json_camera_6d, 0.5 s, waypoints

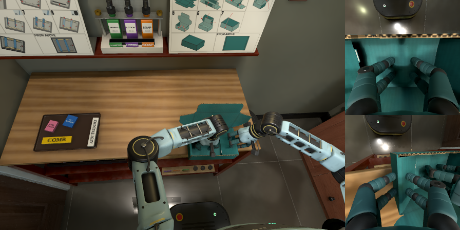R 283 130 854, -38 45 81, -93 -15 -35, 16, tips 19 -19 128, 19 13 126, -19 14 127, -19 -19 129. L 155 145 887, -7 47 88, -100 -1 -7, 30, tips 19 24 132, 19 -23 131, -19 -23 131, -19 23 131. Base. Camera 1637, 6 -47 -88
{"right": {"position": [0.283, 0.130, 0.854], "rotation": [0.036, 0.882, -0.470, -0.926, -0.148, -0.347], "gripper": 0.016, "thumb": [0.019, -0.019, 0.128], "index": [0.019, 0.013, 0.126], "middle": [-0.019, 0.014, 0.127], "ring": [-0.019, -0.019, 0.129]}, "left": {"position": [0.155, 0.145, 0.887], "rotation": [0.019, 0.881, -0.472, -0.998, -0.014, -0.067], "gripper": 0.030, "thumb": [0.019, 0.024, 0.132], "index": [0.019, -0.023, 0.131], "middle": [-0.019, -0.023, 0.131], "ring": [-0.019, 0.023, 0.131]}, "base": [0.000, 0.000, 0.000]}

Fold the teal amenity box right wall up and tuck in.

{"right": {"position": [0.281, 0.141, 0.876], "rotation": [0.042, 0.883, -0.468, -0.993, -0.017, -0.121], "gripper": 0.005, "thumb": [0.019, -0.012, 0.127], "index": [0.019, 0.002, 0.124], "middle": [-0.019, 0.002, 0.124], "ring": [-0.019, -0.004, 0.124]}, "left": {"position": [0.153, 0.150, 0.895], "rotation": [0.021, 0.881, -0.473, -0.998, -0.011, -0.065], "gripper": 0.036, "thumb": [0.019, 0.025, 0.132], "index": [0.019, -0.027, 0.132], "middle": [-0.019, -0.027, 0.132], "ring": [-0.019, 0.023, 0.132]}, "base": [0.000, 0.000, 0.001]}
